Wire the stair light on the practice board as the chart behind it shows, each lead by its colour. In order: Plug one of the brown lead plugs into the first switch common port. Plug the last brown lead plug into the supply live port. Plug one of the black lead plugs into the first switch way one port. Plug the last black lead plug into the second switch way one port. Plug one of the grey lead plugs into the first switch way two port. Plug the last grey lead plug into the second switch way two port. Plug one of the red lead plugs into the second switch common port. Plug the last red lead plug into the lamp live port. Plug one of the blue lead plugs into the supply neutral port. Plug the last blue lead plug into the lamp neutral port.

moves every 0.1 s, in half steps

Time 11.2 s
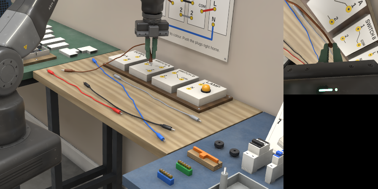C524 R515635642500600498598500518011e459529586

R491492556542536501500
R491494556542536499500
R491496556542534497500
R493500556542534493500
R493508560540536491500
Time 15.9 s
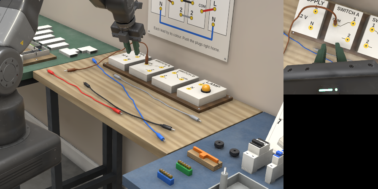C524 R498636657518592535588501453024e446520583

R425470459458526525500
R417474469458526527500
R414482479458526529500
R410490493461526533500
R408496505461528535500
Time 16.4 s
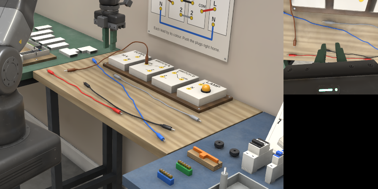C524 R475631651497600497574500433024e438519586

R410504519463526537500
R414512529467526539500
R419520539469526539500
R425526547471526540500
R435534553473526542500
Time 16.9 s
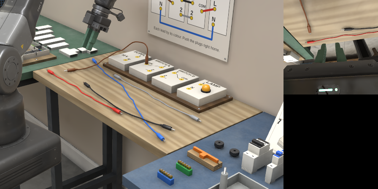C524 R456635660464590474558500418024e439537602

R443540557475526544500
R453550561479524540500
R463556559485520532500
R475550540492512520500
R484538518
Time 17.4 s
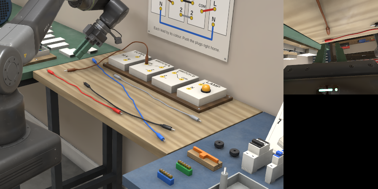C524 R444648675435569469542499409024e445567616

R492520504
hold
hold
hold
hold
R494520496
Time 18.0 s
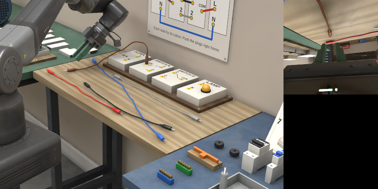C524 R443650675434569470541500409024e445569616

R486540492
R484546492
R486538492
R490528492
R494518494
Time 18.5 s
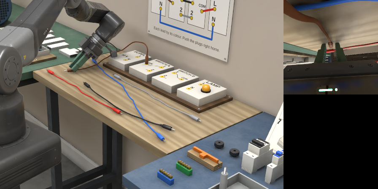C524 R440661674434569470541500409024e443573618

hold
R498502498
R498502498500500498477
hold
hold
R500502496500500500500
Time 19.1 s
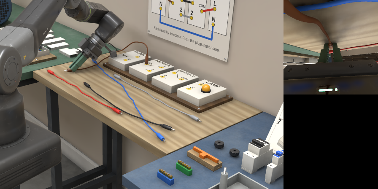C524 R439661674435570470541500409011e443573618

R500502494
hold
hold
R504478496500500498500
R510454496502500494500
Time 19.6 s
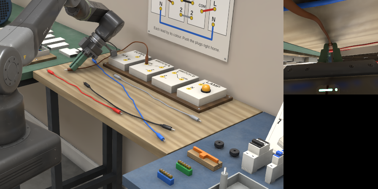C524 R440659674435570470541500409011e443572618

R532430501512498478500
R554424507517496462500
R568430513521494454500
R574446515523494452500
R576458517525494450500
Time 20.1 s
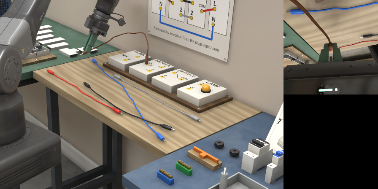C524 R454643677462590481544500410011e439551611

R578464517525496448500
R578468517525496448500
R576474519525496450500
R576480519527494450500
R576484519527494450500
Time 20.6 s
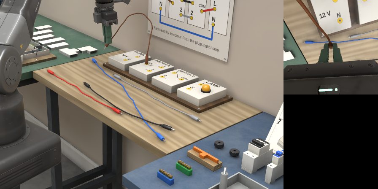C524 R476635683512599506549500413011e435538604

R574488517527496450500
R574492517529496452500
R568498517527496454500
R562502517525496458500
R554510517521496464500
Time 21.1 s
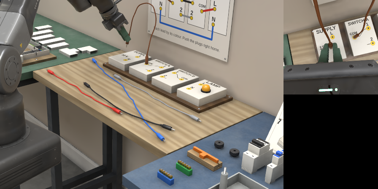C524 R494634688549582529552499415011e435535601

R548518513518496472500
R540530513514496482500
R534536511510498490500
R520532506
R508522500
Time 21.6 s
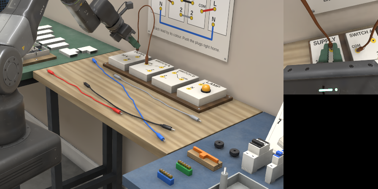C524 R503642692558572537554500416011e441542605

hold
R500502498
R500498498
hold
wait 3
R500496496
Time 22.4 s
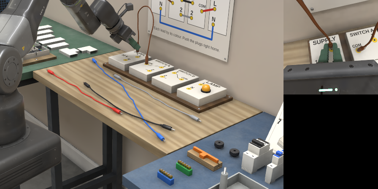C524 R503643692558572537554500416011e442543605

hold
hold
hold
R502504498
R502508498
R500514498
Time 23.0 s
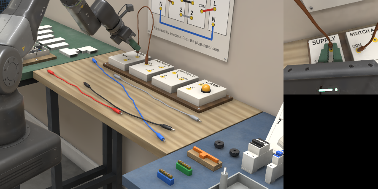C524 R503644692558572537554500416011e442543605

R500516498
R500522498
R500524498
R500528498
R500534498
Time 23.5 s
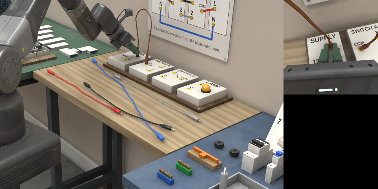C524 R503649692559571538553500416011e443546607

R502532498
hold
R502518498
R502506498
R502500498
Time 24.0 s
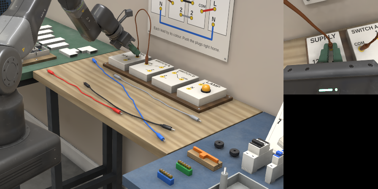C524 R503649692559572537554500416011e443546607

R500494498
hold
R500494498500500500500
hold
hold
R500498496
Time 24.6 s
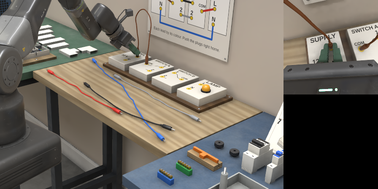C524 R503649692558572537554500416011e443546607

hold
hold
hold
R500498498
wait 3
R500498498500500500513
hold
hold
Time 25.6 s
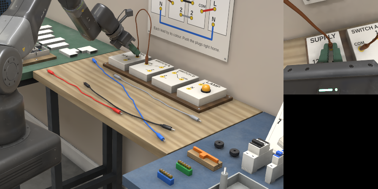C524 R503649692558572537554500416011e443546607

hold
hold
R500498496
hold
hold
R498496496
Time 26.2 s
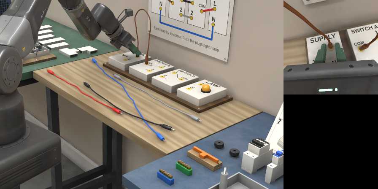C524 R503648692558572537554500416024e443546607

R490484492
R480472484
R468460471498504504500
R461456461496510508500
R465462461492516514500
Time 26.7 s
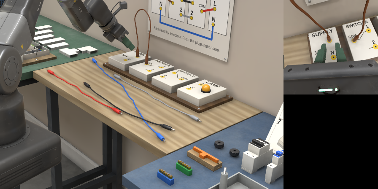C524 R496640685557575533549500413024e438537602

R471474464488522522500
R473482466486528528500
R471486464487532534500
R471488460487536536500
R471488458489536538500
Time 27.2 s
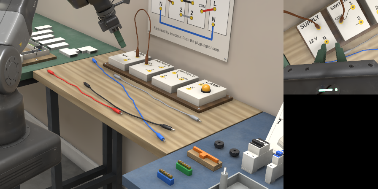C524 R488636676539592510523500403024e434532600

R471490458493536540500
R473492458495536540500
R473494456499536540500
R473496456501536540500
R473498454503536540500
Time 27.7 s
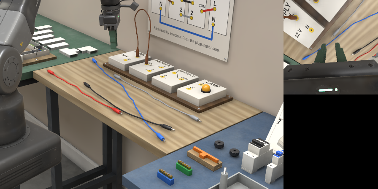C524 R481635666508600500494501400024e438529596

R475500456505536540500
R475500456509536540500
R475502456511536538500
R475502456513536536500
R473506456517536536500
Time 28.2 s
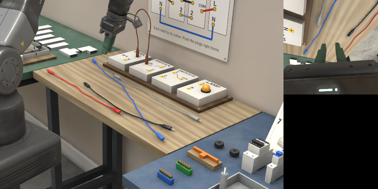C524 R474636654472595514457500410024e445523587

R473506456519536536500
R475508456521536534500
R475510458523536532500
R473514458524534530500
R473516458528534528500
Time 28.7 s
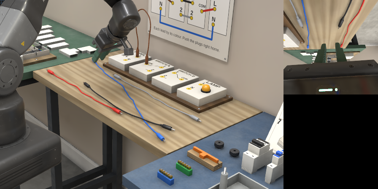C524 R467639643455577545430501429024e453518577

R473520460528534528500
R473530464526532524500
R473538468524528518500
R478538482516518510500
R486532496
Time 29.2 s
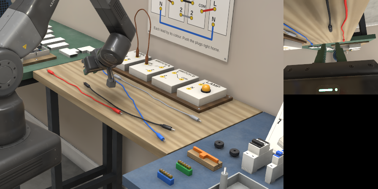C524 R461648635458559569415501447024e464522575

R492518502500500502500
hold
hold
R496518506500498500500
R492540514
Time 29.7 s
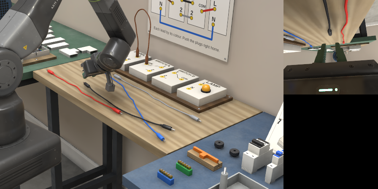C524 R460652637457559568416500446024e466526577

R490548514500498500500
R492540512502498500500
R494528508
R494518504
R496508500
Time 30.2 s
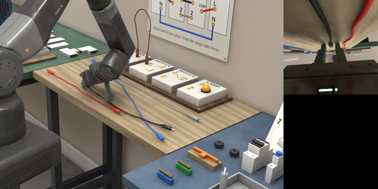C524 R458661639456558568416500446024e469534584

hold
hold
R500500500500500500477
hold
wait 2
R498500498
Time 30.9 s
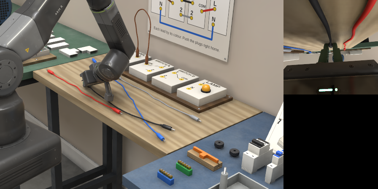C524 R458661640456558568416500446011e469535584

hold
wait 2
R502478498498498498500
R506456500496494496500
R522442504488484490500
R538442509480474484500
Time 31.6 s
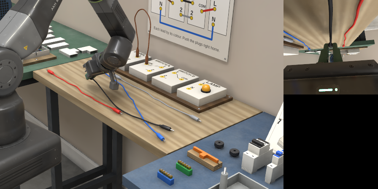C524 R462652640453564561421501439011e465528581

R550448513474468478500
R554458517474466474500
R558464519474464472500
R558468519476462470500
R558472519477462468500
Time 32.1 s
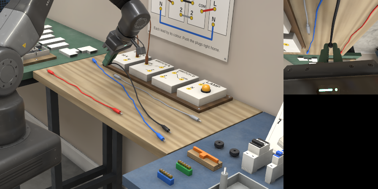C524 R477642645457586528446500416011e456523581

R558474521481462466500
R556476523483462464500
R554480521485462464500
R554484521487464462500
R554484521489464462500
